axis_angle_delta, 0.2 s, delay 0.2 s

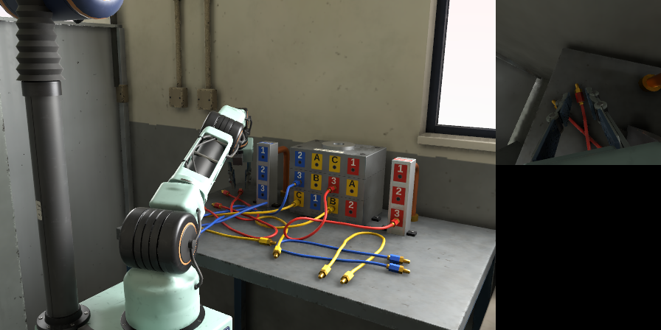R 775 356 44, 43 26 -87, 52 -86 0, 34. Base. Camera -515 -555 474, 80 55 -23, 56 -83 0

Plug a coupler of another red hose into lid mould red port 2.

position: -0.3 -0.2 -1.7; rotation: 0.00 0.00 1.00 0.5
base: 0.0 0.0 0.0
